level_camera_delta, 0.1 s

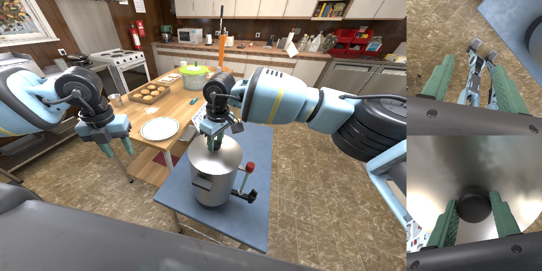R 43 351 347, 0 100 1, -68 1 -73, 39. L -263 324 286, 0 100 -2, 98 0 20, 49. Base. Head 11 42. Camera 727, 0 66 75, 100 0 0

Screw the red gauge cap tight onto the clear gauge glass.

R500503500500500500493 L500500500 B500500500
